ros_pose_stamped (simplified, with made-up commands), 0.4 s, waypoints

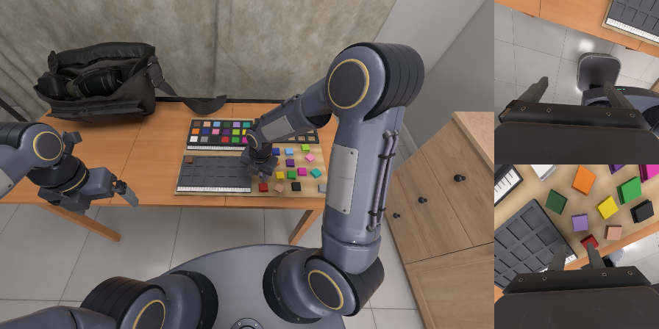R 413 -115 66, 0 1 -100, -61 -79 0, 40. L 288 278 252, 0 0 -100, 0 -100 0, 110. Base. Camera 41 -11 717, 54 -10 -83, -17 -99 0
right_pose: {position: {x: 0.4131, y: -0.1148, z: 0.0656}, orientation: {x: -0.947, y: 0.321, z: 0.000, w: 0.003}}
right_gripper: {position: 0.0399}
left_pose: {position: {x: 0.2877, y: 0.2777, z: 0.2522}, orientation: {x: 1.000, y: 0.000, z: -0.001, w: 0.000}}
left_gripper: {position: 0.1100}
base: {forward: 0.0000, left: 0.0000, turn_left: 0.000}

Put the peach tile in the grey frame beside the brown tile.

right_pose: {position: {x: 0.3739, y: -0.1867, z: 0.0526}, orientation: {x: -0.930, y: 0.368, z: 0.002, w: 0.001}}
left_pose: {position: {x: 0.2878, y: 0.2774, z: 0.2523}, orientation: {x: 1.000, y: 0.000, z: 0.000, w: -0.001}}
